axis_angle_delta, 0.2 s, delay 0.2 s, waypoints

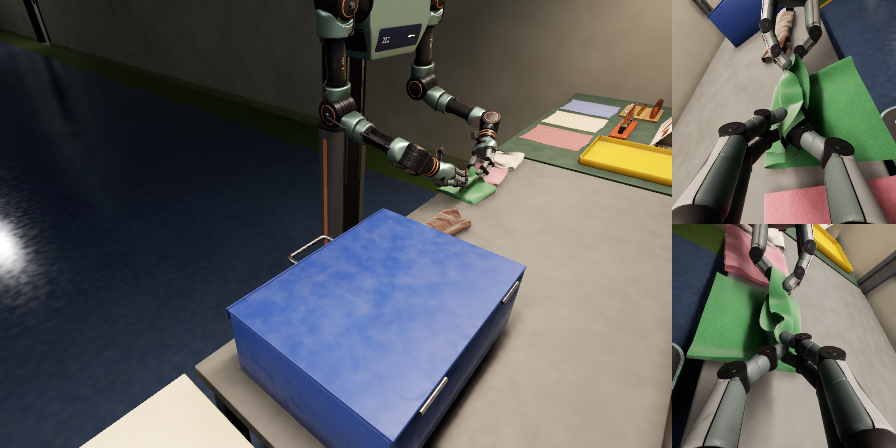R 428 -14 878, 34 78 -52, 84 0 55, 0, tips 0 -5 146, 12 3 147, -12 2 146. L 432 100 878, 31 -81 -49, -84 0 -54, 0, tips 0 7 146, 12 -4 146, -12 -4 148. Base. Camera 925 -1147 1458, -58 62 -54, 73 69 0

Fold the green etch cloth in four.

right position: -1.4 0.0 -1.3; rotation: 0.70 -0.53 0.47 2.0; thumb: 0.0 3.2 -2.2; index: 0.0 -2.6 -1.6; middle: 0.0 -2.3 -1.4
left position: -1.8 0.5 -1.2; rotation: 0.03 -0.99 0.16 1.4; thumb: 0.0 -3.1 -2.1; index: 0.0 2.4 -1.5; middle: 0.0 2.7 -1.7
base: 0.0 0.0 0.0
